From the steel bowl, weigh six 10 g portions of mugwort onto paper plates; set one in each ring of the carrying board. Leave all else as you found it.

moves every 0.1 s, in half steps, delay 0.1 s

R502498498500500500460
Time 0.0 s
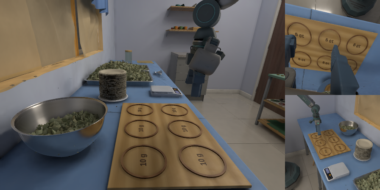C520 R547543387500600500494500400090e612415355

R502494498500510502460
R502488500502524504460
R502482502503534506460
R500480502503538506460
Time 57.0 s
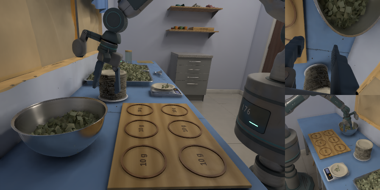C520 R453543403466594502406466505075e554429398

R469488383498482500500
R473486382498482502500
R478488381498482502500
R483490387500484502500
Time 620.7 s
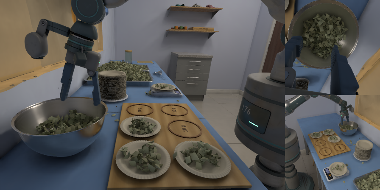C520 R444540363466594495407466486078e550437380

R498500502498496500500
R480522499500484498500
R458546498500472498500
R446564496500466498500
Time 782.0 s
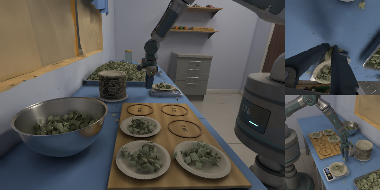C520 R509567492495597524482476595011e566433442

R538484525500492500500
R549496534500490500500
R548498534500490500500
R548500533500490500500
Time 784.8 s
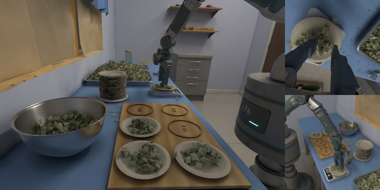C520 R532562513491597522464476590046e582427454

R527482418507466505500
R531496417507464504500
R532496417507464504500
R535494415504464505500
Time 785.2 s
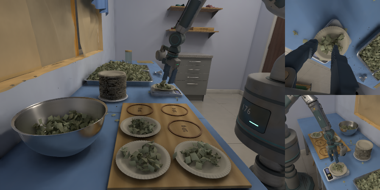C520 R537557498483595525446470579043e586416446

R534494420504466505500
R523496446503478503497
hold
hold
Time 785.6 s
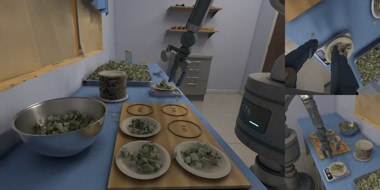C520 R543556484475594523431465564043e590410441

hold
hold
hold
hold
R507502510507492507500
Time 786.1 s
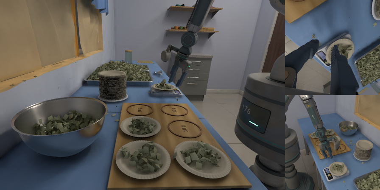C520 R543556483475594523431466564040e589410441

R512504522514482517495
R517506528517476522500
R516504526516476523492
R515504523515476523500
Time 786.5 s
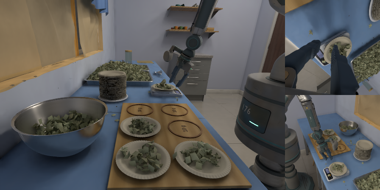C520 R544557487464590527429456554035e592411445

R516504523514476524500
R516504525514476526500
R517504525512476525495
R518504522511476526500
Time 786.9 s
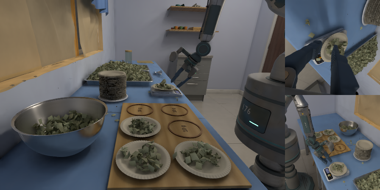C520 R547558492446579528430439537032e597416455

R517504523510478526497
R519504520509478527500
R519502521508476527497
R520502521510476528500
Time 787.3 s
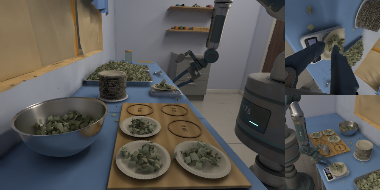C520 R550560497429566523437425521024e604424467

R521502521508476529500
R521502520505476528500
R520502516503478526500
R514502510501486518500
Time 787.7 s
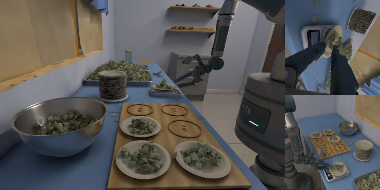C520 R554561501415551513450414507021e615435478

R506498501501494508497
hold
hold
R502498500
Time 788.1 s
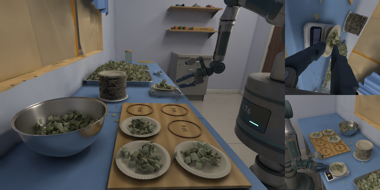C520 R556561502410544507456410504019e618439482

hold
hold
hold
R492516499
R482532500
